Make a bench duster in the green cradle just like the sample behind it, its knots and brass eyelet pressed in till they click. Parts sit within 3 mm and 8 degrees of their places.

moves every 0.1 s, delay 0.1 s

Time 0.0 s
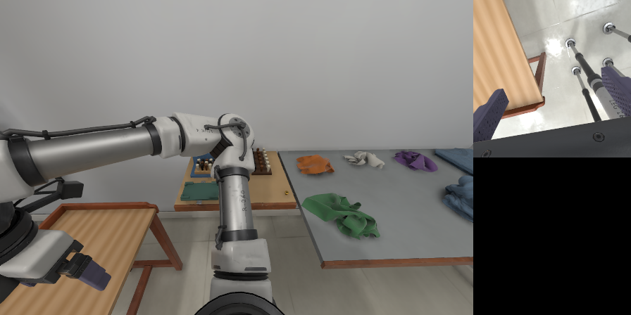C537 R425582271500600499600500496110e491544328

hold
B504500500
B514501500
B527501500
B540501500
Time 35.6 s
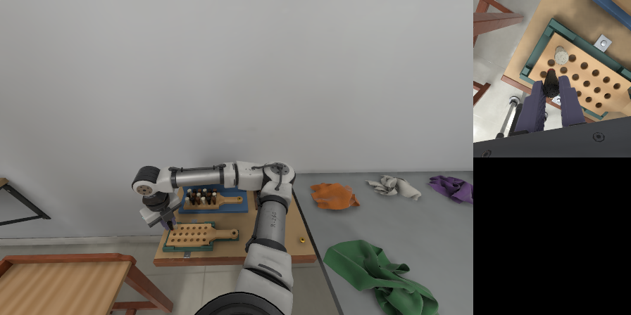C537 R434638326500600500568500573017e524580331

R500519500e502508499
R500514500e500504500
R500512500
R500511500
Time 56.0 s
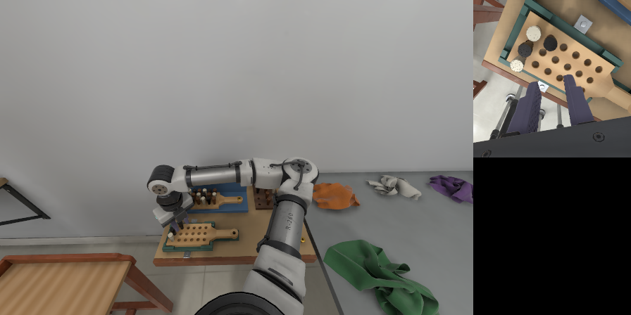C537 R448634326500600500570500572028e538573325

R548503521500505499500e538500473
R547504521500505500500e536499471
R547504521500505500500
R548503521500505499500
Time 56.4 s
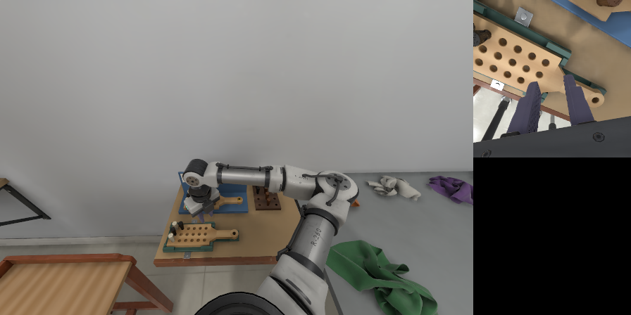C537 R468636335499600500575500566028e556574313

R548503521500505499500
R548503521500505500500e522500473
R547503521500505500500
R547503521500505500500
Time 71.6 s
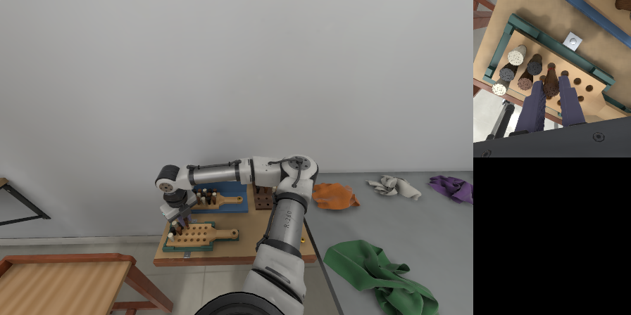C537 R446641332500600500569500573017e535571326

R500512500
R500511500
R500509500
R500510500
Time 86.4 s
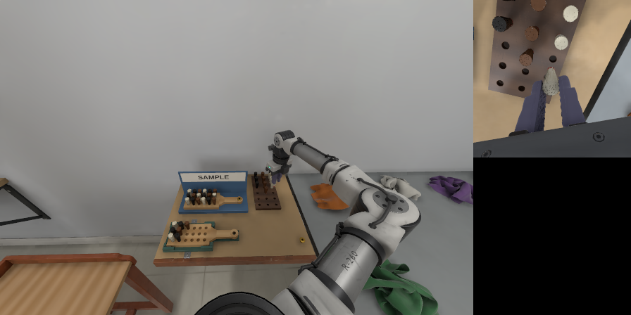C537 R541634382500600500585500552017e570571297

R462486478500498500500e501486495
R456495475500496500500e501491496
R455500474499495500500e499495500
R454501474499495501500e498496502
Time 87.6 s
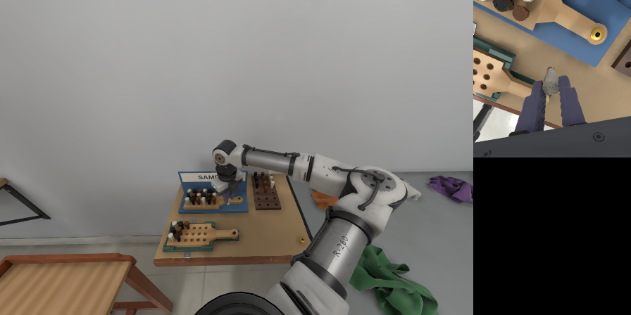C537 R487629350500600500575500566017e563561303

R454500474500496500500
R454501473500496501500e474498523
R454501473499496501500e470497524
R454500474e465497525
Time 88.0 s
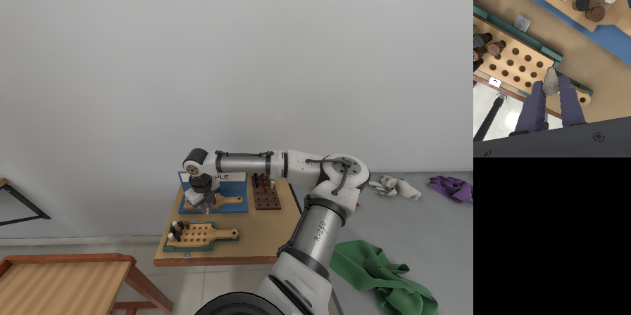C537 R464629337500600500570500572017e553561313

R458500476e466497522
R465501479
R476501486
R489500494
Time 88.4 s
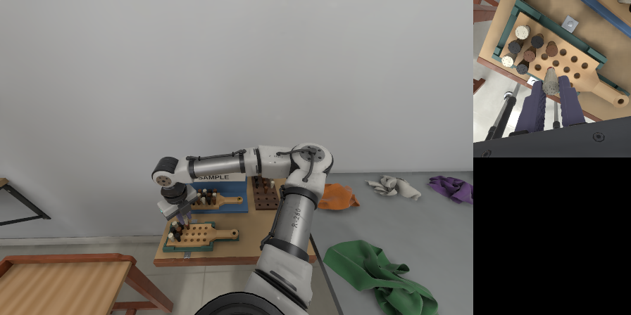C537 R448629327500600500569500573017e539559323

hold
hold
hold
R501516500501500500500
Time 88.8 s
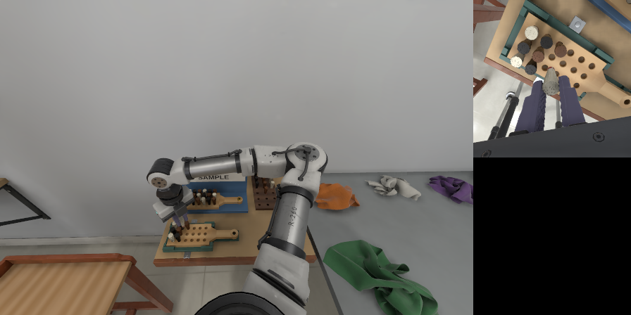C537 R447629326500600499569500573017e536560324

R502531500
R501533500e497515504
R500526501e498510503
R500519501
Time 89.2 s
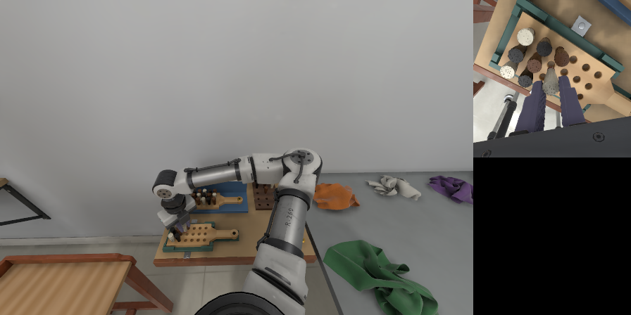C537 R447641326500600500569500573017e536564325

R500514500
R500512500
R500511500
R500509500
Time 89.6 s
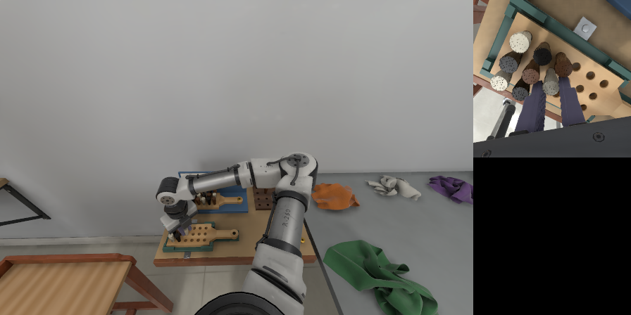C537 R447647326500600500569500573017e535568326

R501510500
R501511500
hold
hold
R501505500
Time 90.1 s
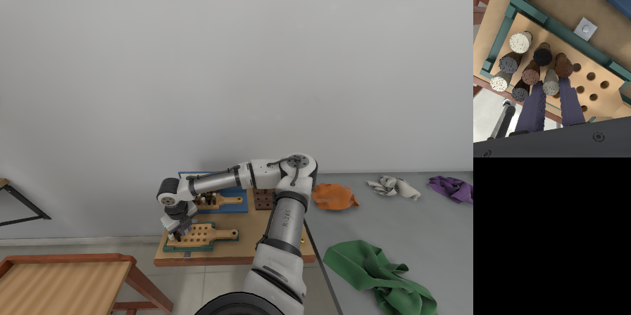C537 R447647327499600501569500573017e535569327

R501501500499500499510
R501500500499500499507
hold
hold
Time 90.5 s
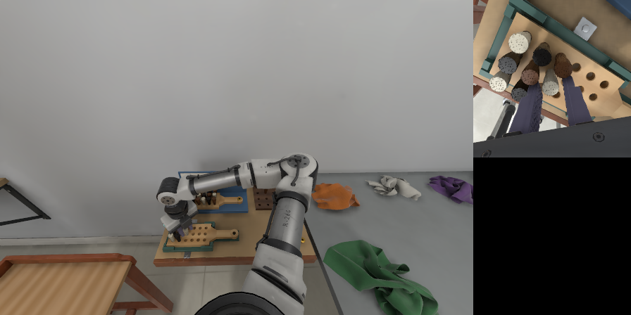C537 R447647326500600500569500573027e535569326

R500497499
R500486500e501489498
R500475500
R501472500
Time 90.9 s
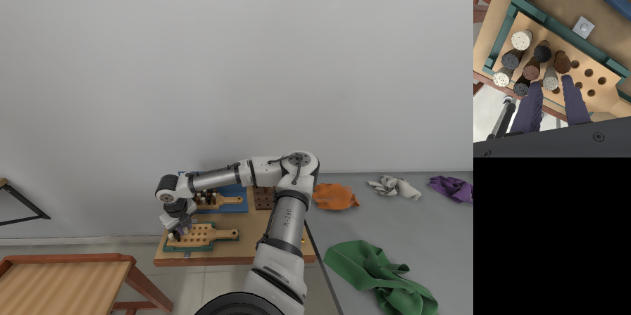C537 R447642326500600500569500573024e535567326

R505476503500500500504
R519485513
R534494523e530497482
R543500529500502500500e534500478
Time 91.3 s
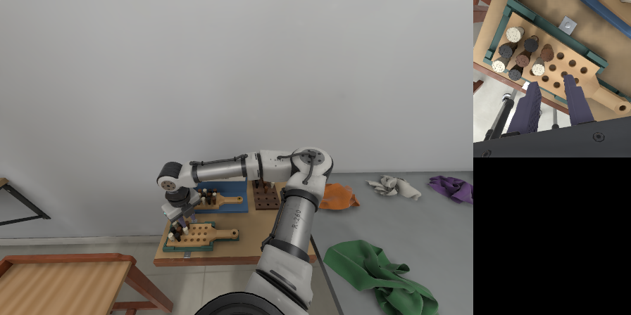C537 R453634330500600500569500573028e540562323

R546502531500504500500e534501476
R546502531500505500500e530504477
R546503531500505500500e526503478
R547504531500505500500e521502480
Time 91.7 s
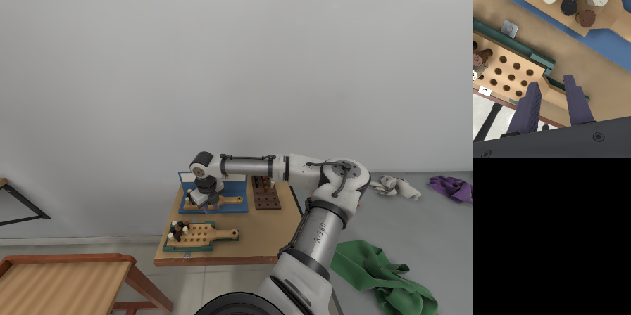C537 R470634342500600500572500569028e554563313

R547503531500505499500
R546503531500505499500
R546503531500505500500
R546503531500506500500e511504488
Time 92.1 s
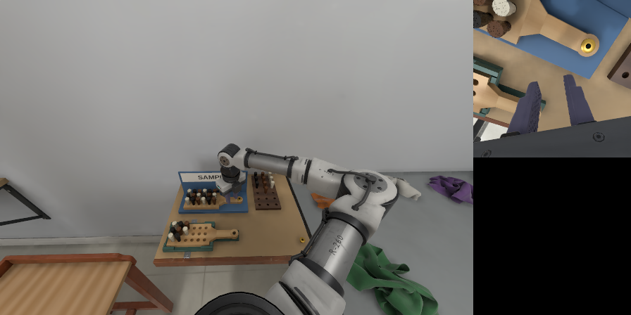C537 R492636357500600500578500563028e563565305

R546503531501506500500e508503491
R546503531501505499500e505505495
R546504531500505499500e503505497
R546504531500505500500e501506500
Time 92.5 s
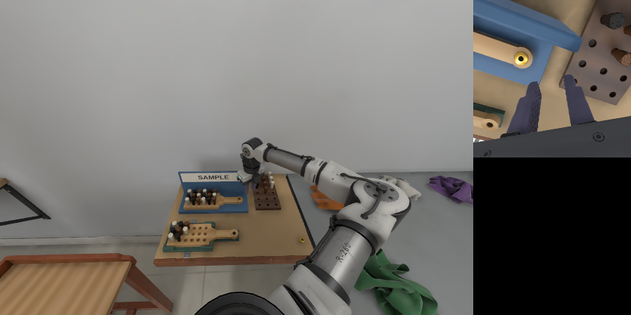C537 R512638371500600500583500556028e567567301

R546503531500504500500e499505502
R545503531e497505504
R543505530
R536510526
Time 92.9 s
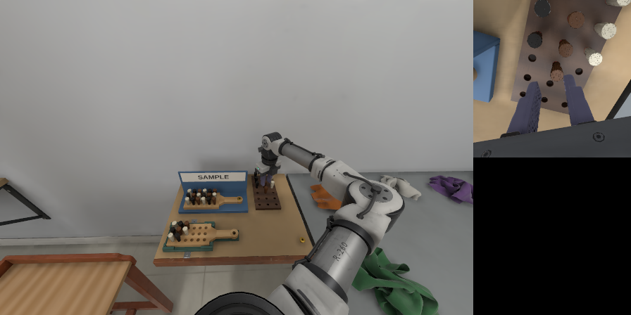C537 R530639383499600499585501553028e566569302

R527515519
R514511510
hold
hold
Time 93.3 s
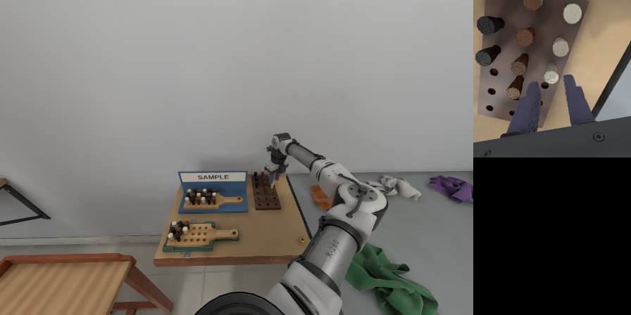C537 R542644392500600499585501553028e564574305

R500500500
R500501500
R500506500
R499511500
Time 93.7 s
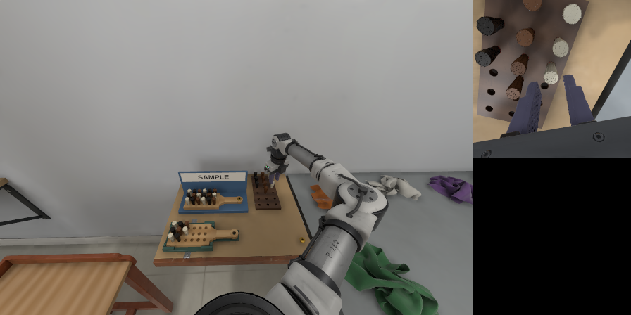C537 R542644392500600500585500553028e564574305

R499513501
R500512501e499503501
R501508500
R500504500
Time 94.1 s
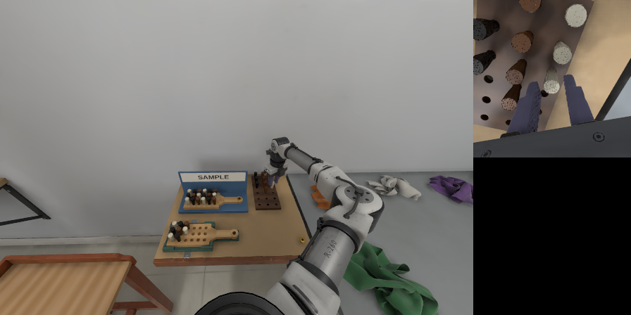C537 R541649392500600500585500553028e564577305

R500502500
hold
R500500500500501500472
hold
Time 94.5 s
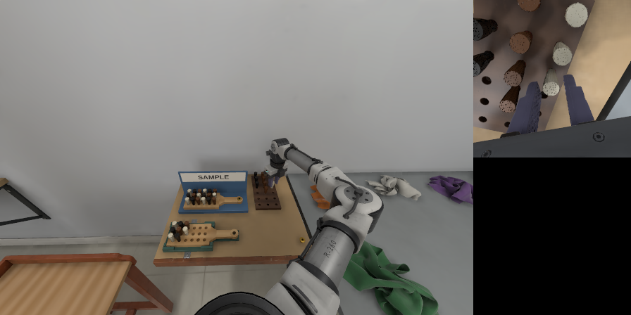C537 R542650392500600500585500553028e564577305

hold
hold
hold
hold
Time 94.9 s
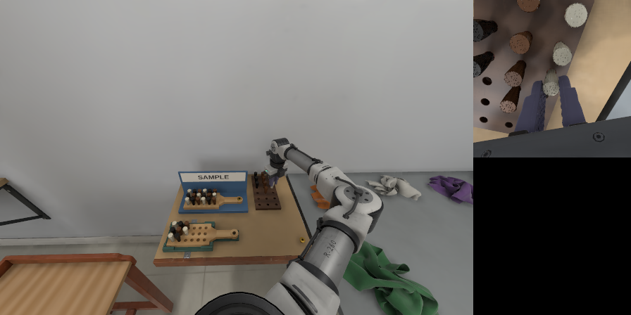C537 R541650392500600500585500552017e564577305

R500497500
R500483500
R499467499
R497456497e501476496
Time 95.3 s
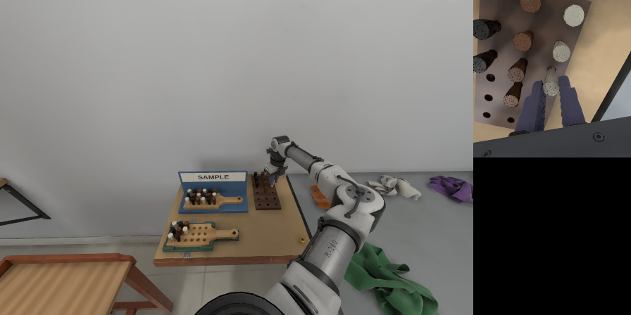C537 R541645392500600500585500552017e564576305

R492455494500499500500e501474495
R477467486500498500500e503480493
R463483476500497500500e505488492
R456494471500496500500e505491492
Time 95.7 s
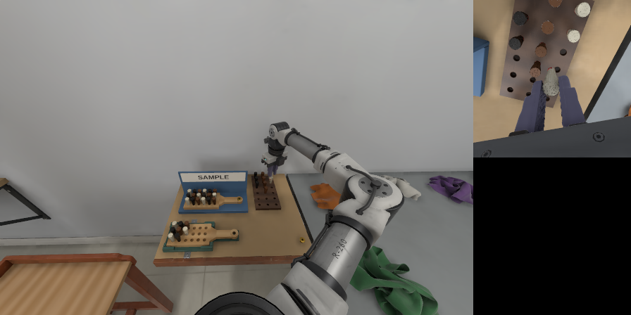C537 R534629387500600500584499554017e565566303

R453499470499495501500e503493494
R452501470499495501500e501494497
R453502469500495500500e499496500
R453502469500495500500e497497503
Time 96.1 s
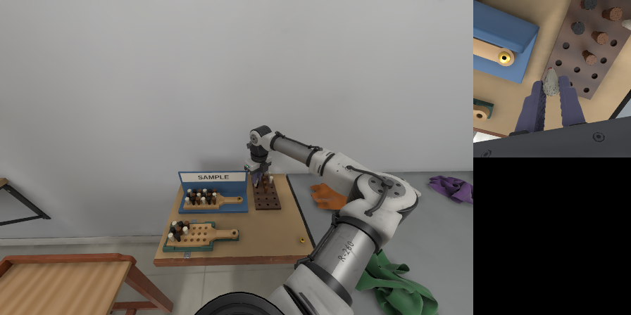C537 R515628374500600500580500559017e566563300

R452501470499495501500e494498507
R452501470499495501500e492497509
R452501469500495500500e490497511
R453501469500495500500e487495513
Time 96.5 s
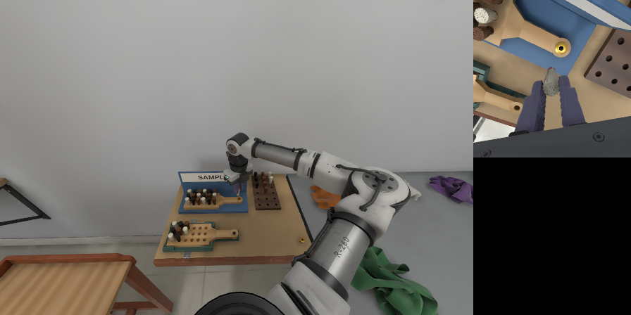C537 R494629360500600500576500565017e564561302

R453501470500494500500e484496516
R453501470500495501500e481497518
R453501470500495501500e478498520
R453501469e473498522
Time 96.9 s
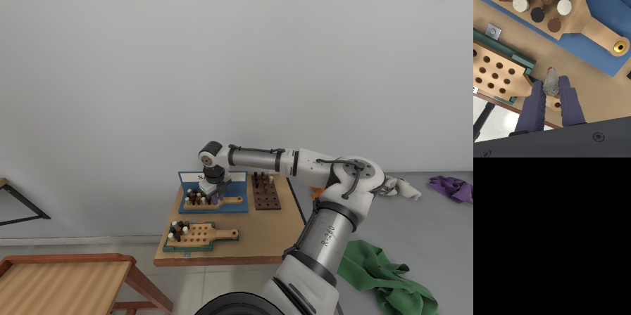C537 R474629347500600501571500571017e557559309

R453501470499498500500e470497523
R459501474e471497520
R468500479
R482500488
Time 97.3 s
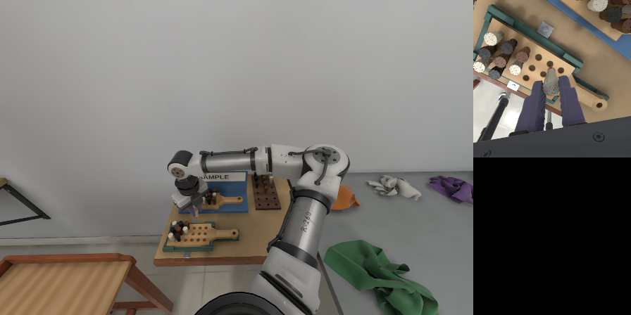C537 R456629335501600500569500573017e545557319

R494500496
hold
hold
R500515500
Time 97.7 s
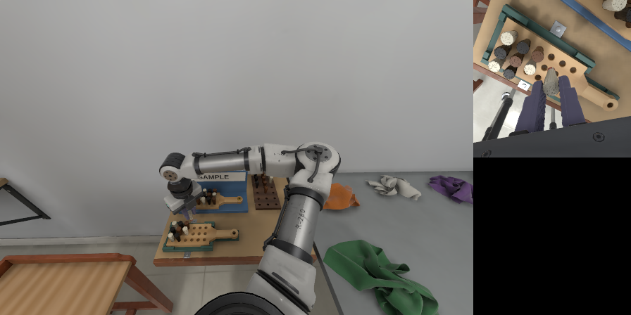C537 R453629333500600500569500573017e541557321

R500530501
R500532501501500500500e498514505
R500526500e497510504
R500519500e497508503
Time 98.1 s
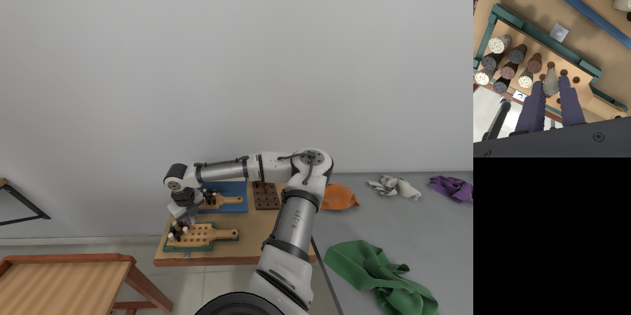C537 R452640332500600500569500573017e540563322

R500514500e498508502
R500512501e500506501
R500511500
R500509500
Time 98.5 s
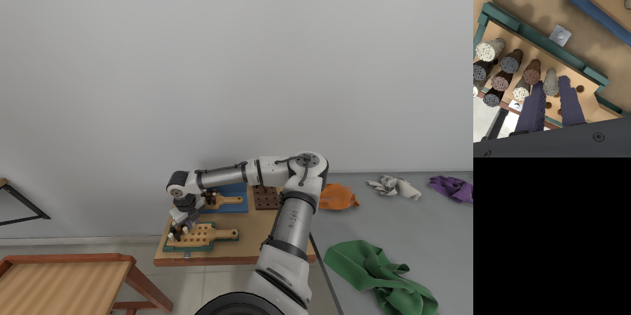C537 R452646333500600500569500573017e540566323

R500510500
hold
hold
R501505500
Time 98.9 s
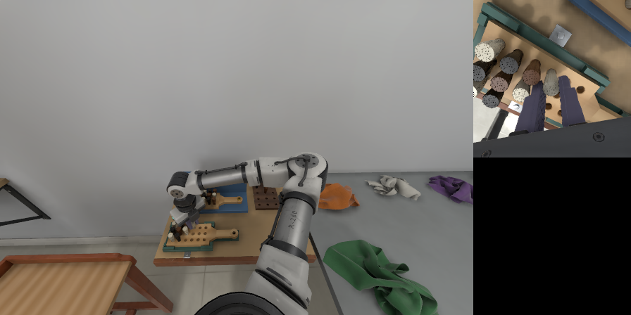C537 R452647333500600501569500573017e539566324

R501501500499500500510
R500501500499500500507
hold
hold
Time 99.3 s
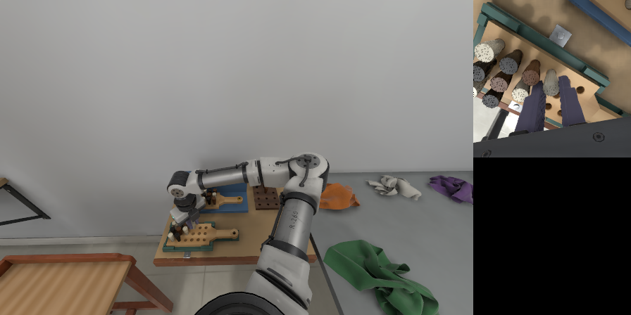C537 R452646333499600500569500573022e540566323

R500497500
R500486500
R501475500e502484496
R502472500
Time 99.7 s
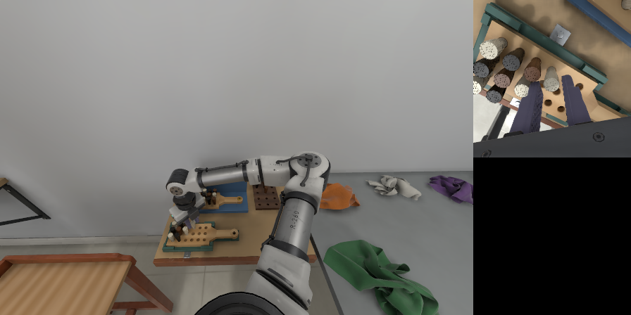C537 R452643333500600500569500573024e540565323

R505476502500500500504
R518486511
R531494520500501500500
R540499525500503500500e528500480
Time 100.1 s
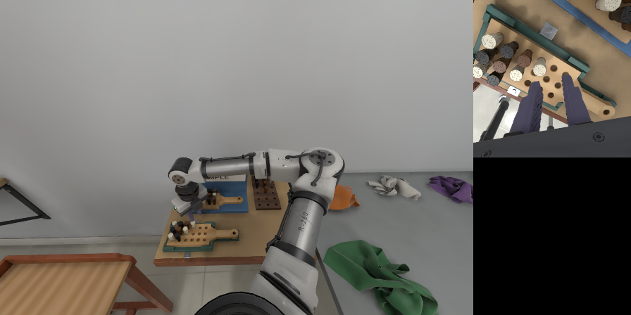C537 R458634336500600500569500573028e544560320

R543501526500505499500e527499479
R544503527500505499500e526502479
R544504527500505500500e523504480
R544504527500506500500e519503482
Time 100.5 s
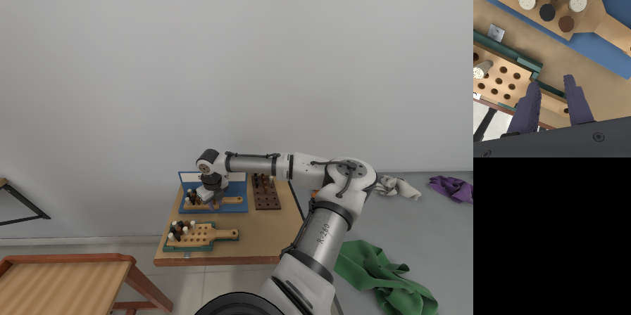C537 R476635348500600500573500568028e556561311

R544503526500506500500e516504484
R544503526500506499500e514505486
R544504527500506499500e511503488
R543504527500506500500e509504490
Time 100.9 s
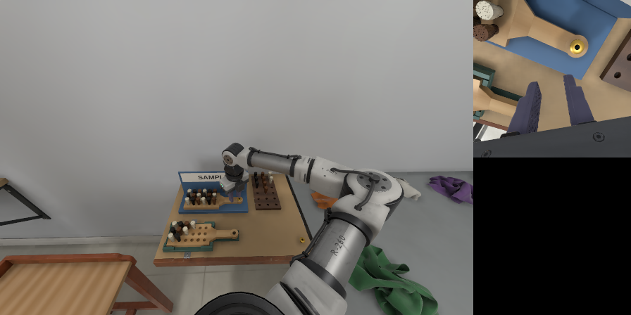C537 R493636358500600500579500562028e563563304

R543504526500506500500e508504491
R543504526500506500500
R543504527501505500500
R543504527
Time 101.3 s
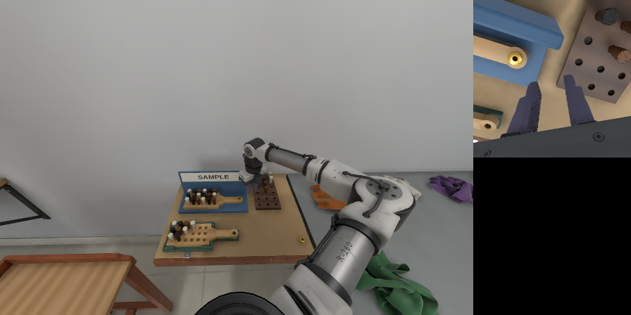C537 R514638371499600499584501554028e567565300

R542506525500501499500e501506500
R534511521500501499500e499505502
R524514515
R512510508
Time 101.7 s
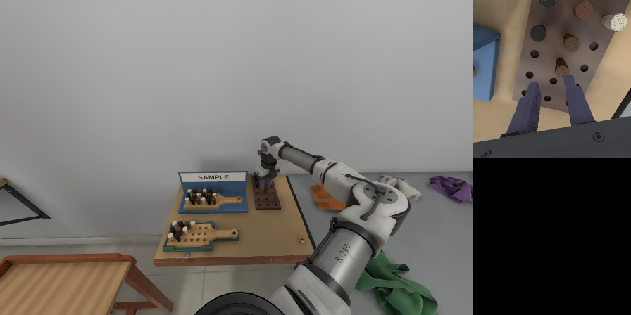C537 R529641380500600500585500552028e567569300

hold
hold
hold
R500505500
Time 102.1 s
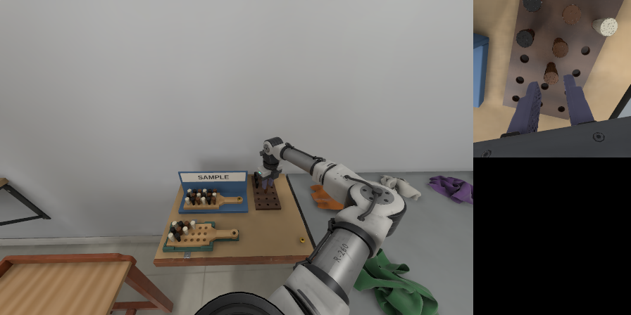C537 R532644382500600500585500552028e567570301

R499511500
R499513500
R500512500
R500509500
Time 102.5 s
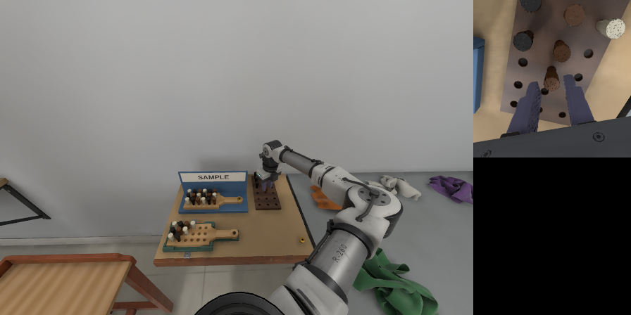C537 R532648382500600500585500552028e567573301

R500505501
hold
hold
R500500499500500500472
hold
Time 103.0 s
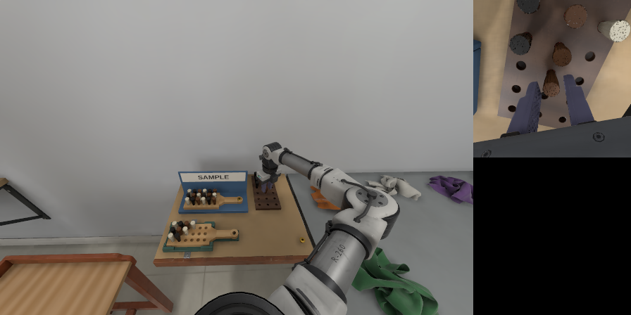C537 R532650383500600500585500552028e567574301

R500500500
hold
R500497500
R500483500
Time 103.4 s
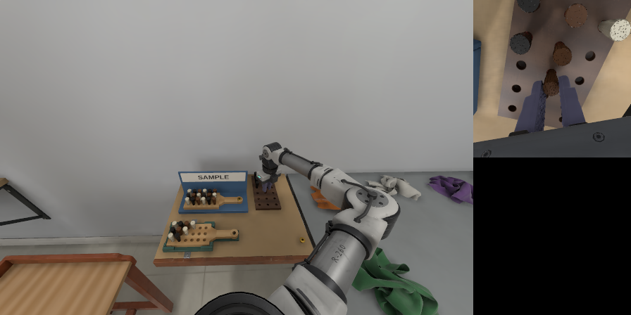C537 R532650382500600500585500552017e567574301

R499467500e500481497
R497457498e500474495
R492456494e500477495
R479467484500498500500e501481494
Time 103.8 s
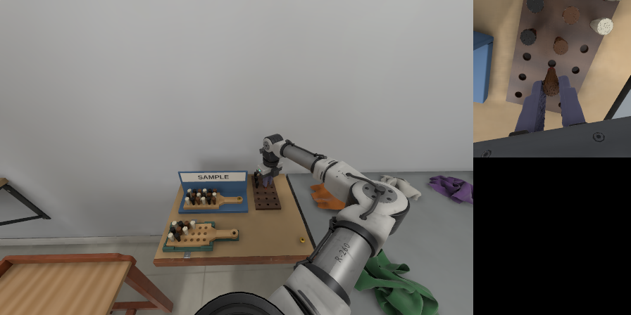C537 R531638382500600500585500552017e567567300

R465482475499497500500e501485494
R458493470499496500500e501489495
R455499469500495501500e500494498
R455501468500495501500e498496501
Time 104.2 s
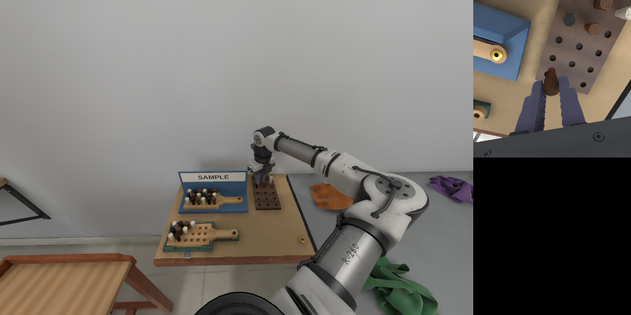C537 R518628373501600500583499555017e568560298

R455502468499495500500e496496504
R454501468499495500500e493496508
R454501468500495501500e491496510
R454501468500495501500e489496512
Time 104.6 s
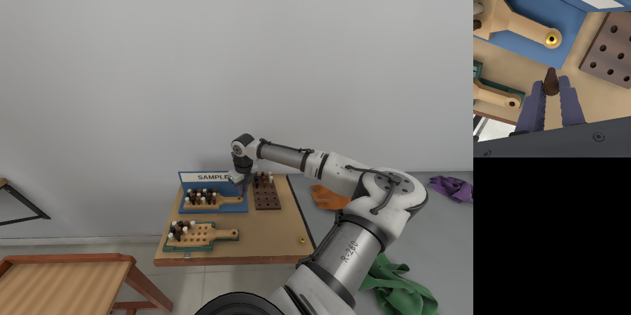C537 R501628360501600500580499561017e566558299

R455501468500494500500e486496515
R455501468499494500500e483497518
R455501468499495500500e479498521
R454501468500495501500e476497522
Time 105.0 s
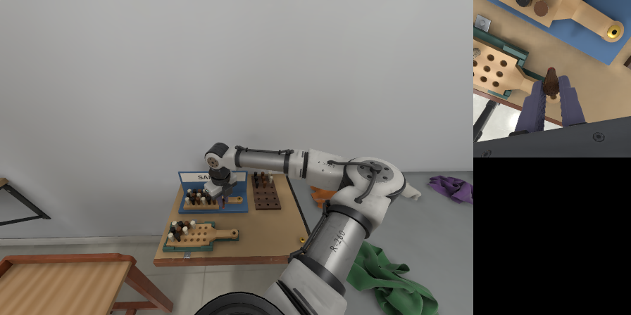C537 R482629346500600501574499567017e559556306

R454501468500495501500e472496523
R455501467e468496524
R456501468500498500500e465497524
R461500473e466498521
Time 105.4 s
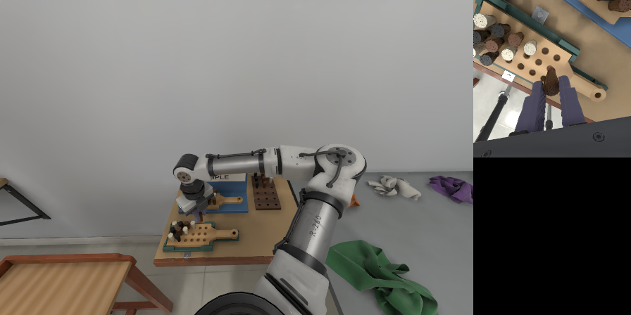C537 R462629332500600500569500572017e547555316

R469500478e472499516
R483500487e485498508
hold
R500500500
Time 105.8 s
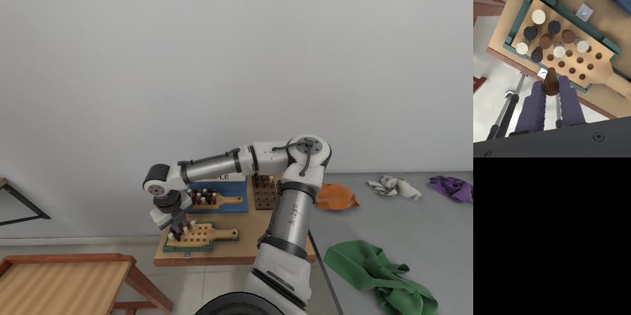C537 R447629321501600500568499573017e535553323

R500500501
R500502501
R500515500
R500529500
